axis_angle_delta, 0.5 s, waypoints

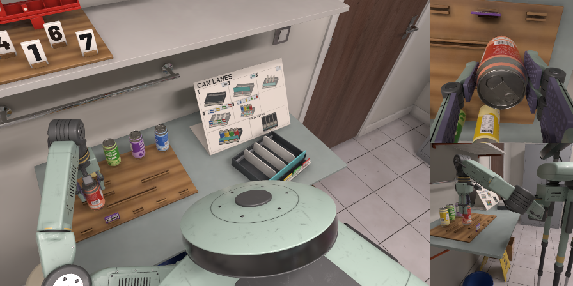R 661 101 145, 1 -1 -100, 22 98 0, 50. Base. Camera 20 252 948, 47 -51 -72, -71 -71 4

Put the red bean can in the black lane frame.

position: -7.5 -15.9 2.5; rotation: 0.00 0.01 1.00 31.7; gripper: 4.2
